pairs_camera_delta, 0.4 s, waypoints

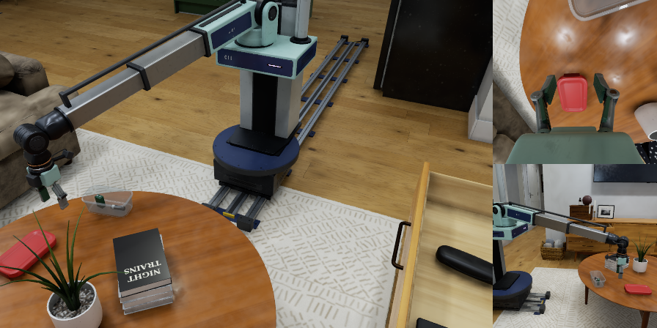R -590 115 1225, -1 81 59, 90 26 -34, 66. Camera 1333, 1 -81 -59

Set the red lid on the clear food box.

position x=-29 y=+45 z=-8 rotation rx=-0.3 ry=-0.5 rz=-0.4
